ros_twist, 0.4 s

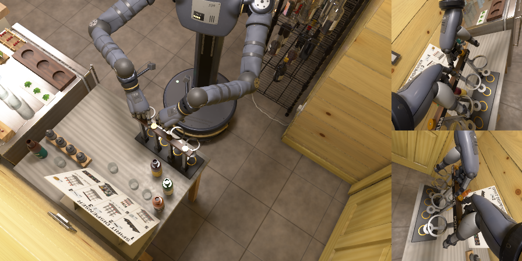R 608 -124 277, 0 -1 -100, 73 68 -1, 75, tips 15 -12 123, 10 112 120, 6 43 74, -10 40 66, -21 39 60. L 624 -13 288, -1 0 -100, -45 89 0, 64, tips 15 12 123, 22 -90 127, 6 -44 74, -10 -40 66, -21 -39 60. Base. Camera 1161 193 1463, -41 -7 -91, -26 96 4

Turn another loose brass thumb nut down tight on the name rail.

right_twist: {linear: {x: -0.010, y: -0.004, z: -0.001}, angular: {x: 0.00, y: 0.00, z: 0.00}}
right_gripper: {position: 0.061}
right_thumb: {thumb_x: 0.000, thumb_y: 0.000, thumb_z: 0.000}
right_index: {index_x: 0.008, index_y: -0.016, index_z: 0.005}
right_middle: {middle_x: 0.000, middle_y: 0.000, middle_z: 0.000}
right_ring: {ring_x: 0.000, ring_y: 0.000, ring_z: 0.000}
right_little: {little_x: 0.000, little_y: 0.000, little_z: 0.000}
left_twist: {linear: {x: 0.008, y: 0.001, z: -0.001}, angular: {x: 0.00, y: 0.00, z: 0.00}}
left_gripper: {position: 0.076}
left_thumb: {thumb_x: 0.000, thumb_y: 0.000, thumb_z: 0.000}
left_index: {index_x: -0.010, index_y: 0.002, index_z: -0.001}
left_middle: {middle_x: 0.000, middle_y: 0.000, middle_z: 0.000}
left_ring: {ring_x: 0.000, ring_y: 0.000, ring_z: 0.000}
left_little: {little_x: 0.000, little_y: 0.000, little_z: 0.000}
cmd_vel: {linear: {x: 0.000, y: 0.000}, angular: {z: 0.000}}
